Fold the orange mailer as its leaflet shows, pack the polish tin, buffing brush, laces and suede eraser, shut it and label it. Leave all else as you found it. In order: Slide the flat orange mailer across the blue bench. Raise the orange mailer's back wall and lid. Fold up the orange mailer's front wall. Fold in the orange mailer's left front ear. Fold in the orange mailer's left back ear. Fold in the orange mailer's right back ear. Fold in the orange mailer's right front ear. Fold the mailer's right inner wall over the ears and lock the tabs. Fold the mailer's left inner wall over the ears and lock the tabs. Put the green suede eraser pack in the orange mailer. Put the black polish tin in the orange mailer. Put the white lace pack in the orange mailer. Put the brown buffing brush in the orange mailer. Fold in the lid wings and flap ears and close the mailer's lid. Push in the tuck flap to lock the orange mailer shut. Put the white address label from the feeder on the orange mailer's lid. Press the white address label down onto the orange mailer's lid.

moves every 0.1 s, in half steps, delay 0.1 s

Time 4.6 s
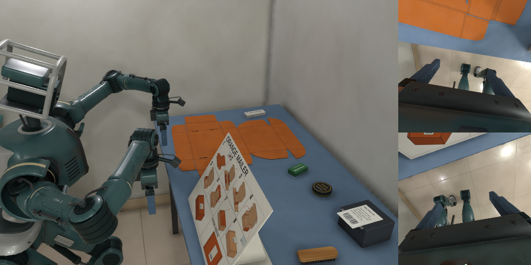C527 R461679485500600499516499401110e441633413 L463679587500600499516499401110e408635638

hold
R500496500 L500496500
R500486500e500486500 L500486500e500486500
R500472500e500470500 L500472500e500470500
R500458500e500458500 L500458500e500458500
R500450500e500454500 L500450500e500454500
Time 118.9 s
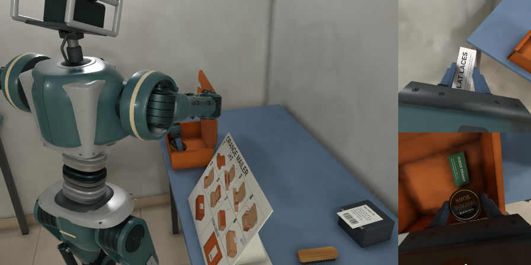C527 R477700599517598503518500402071e506622537 L406662653531571563565532431038e324610583

R500540500
R500528500
R500520500
R500514500
R500516500
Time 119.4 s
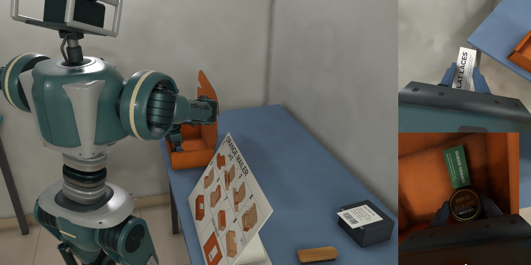C527 R477708599517598503518500402071e503626536 L406662653531571563565532431038e324610583

R500516500
R502518501
R504516501
hold
hold
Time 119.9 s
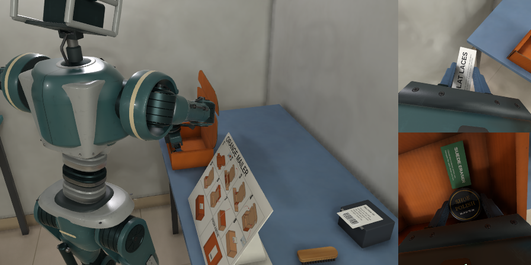C527 R477710599517598503518500402071e502627536 L406662653531571563565532431038e324610583

L500500500
R500500500
hold
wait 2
R500500500500500500511
hold
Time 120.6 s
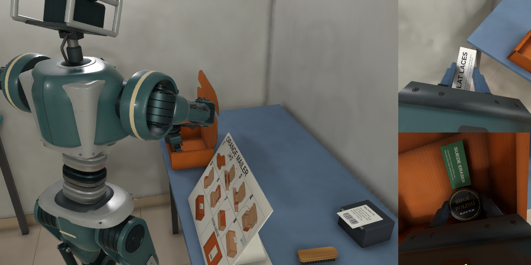C527 R477710599517598503518500402070e502627536 L406662653531571563565532431038e324610583

hold
hold
hold
R503484499
R504464498
R503444499
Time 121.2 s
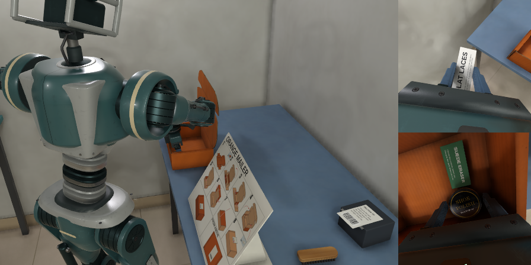C527 R477708599517598503518500402081e504626536 L406662653531571563565532431038e324610583

R501434498
R501422498
R501416496499500502483e529458503
R506426485e534460497
R510442468500498500500
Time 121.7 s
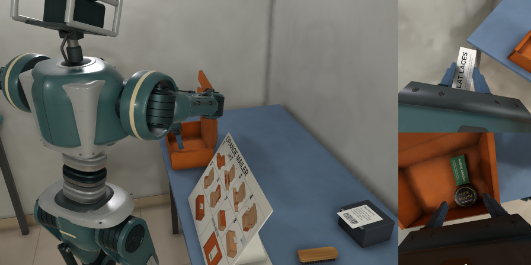C527 R477691598517598503518500402080e510619536 L406662653531571563565532431038e324610583

R518448442
R528442417499498502500
R535436400498496503500
R537436392496496502500e578468432
R541432395497496501500e574460427
